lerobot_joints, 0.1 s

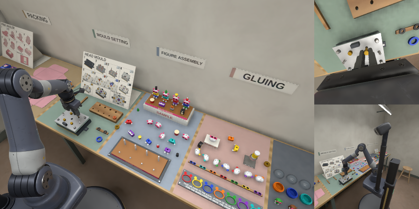R joints -28 39 89 0 52 30, 459 215 893, 0 0 -100, -3 -100 0, 13. Torso joints 491. Base. Camera 48 -525 1736, 61 29 -74, 43 -90 0
{"j1.pos": -28.2, "j2.pos": 39.1, "j3.pos": 89.0, "j4.pos": 0.0, "j5.pos": 51.9, "j6.pos": 29.9, "grip.pos": 12, "t1.pos": 491.1, "forward.pos": 0.0, "left.pos": 0.0, "turn_left.pos": 0.0}

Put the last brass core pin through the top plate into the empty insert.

{"j1.pos": -28.2, "j2.pos": 39.4, "j3.pos": 89.1, "j4.pos": 0.1, "j5.pos": 51.5, "j6.pos": 29.8, "grip.pos": 0, "t1.pos": 491.1, "forward.pos": 0.0, "left.pos": 0.0, "turn_left.pos": 0.0}
